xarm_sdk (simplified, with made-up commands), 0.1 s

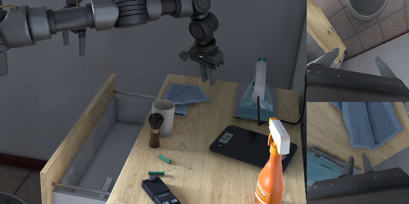R 711 -481 911, 26 2 -97, -9 100 0, 25. L 457 -9 917, 0 0 -100, 0 100 0, 110. Camera -420 -1598 1632, 56 69 -46, 80 -60 5
right.set_servo_cartesian([710.6, -480.5, 911.0, -179.8, 14.9, -174.6])
right.set_gripper_position(196)
left.set_servo_cartesian([457.1, -9.2, 917.2, 179.9, 0.0, -180.0])
left.set_gripper_position(850)

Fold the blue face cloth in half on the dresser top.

right.set_servo_cartesian([709.5, -481.1, 905.7, -180.1, 14.5, -175.7])
left.set_servo_cartesian([457.1, -9.0, 917.1, 180.0, 0.0, -180.0])
